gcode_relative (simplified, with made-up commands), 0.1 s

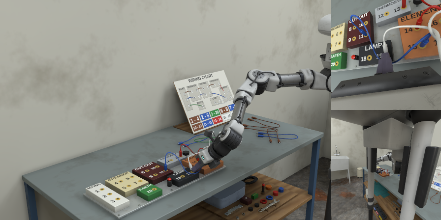R 475 647 54, 67 16 -73, 6 -99 -16, 0. Base. Camera -545 1742 772, 70 -65 -30, -68 -73 -2

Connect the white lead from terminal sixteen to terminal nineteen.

G91 G1 X-3.7 Y-1.0 Z4.5 A-2.2 B1.3 C0.4 S26.0
